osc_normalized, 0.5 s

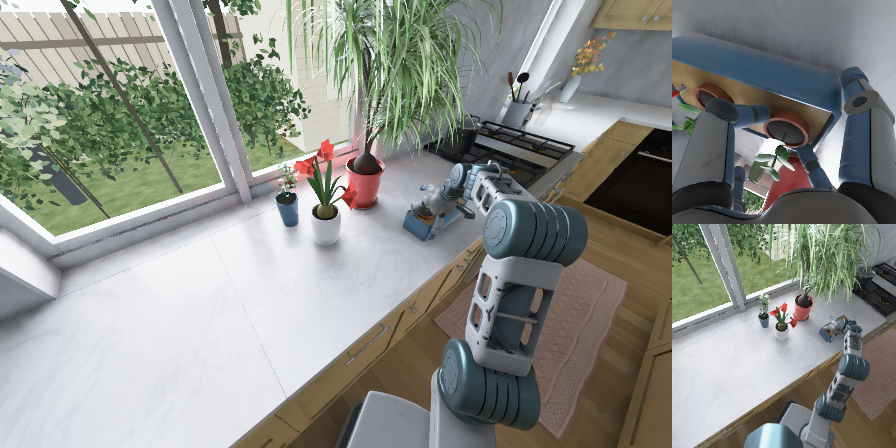R 739 227 1012, 41 27 -87, -55 84 0, 57, tips 0 -37 157, 98 0 156, 0 39 157, -97 0 156. Base. Head 30 43. Camera 12 204 1556, 63 36 -69, 50 -87 0

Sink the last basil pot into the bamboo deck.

[-0.173, -0.115, 0.252, 0.000, 0.000, 0.000, 0.15, 0.000, -0.033, -0.002, 0.132, 0.000, -0.085, 0.000, 0.029, 0.002, -0.130, 0.000, -0.085, 0.000, 0.000, 0.000, 0.000, 0.000]
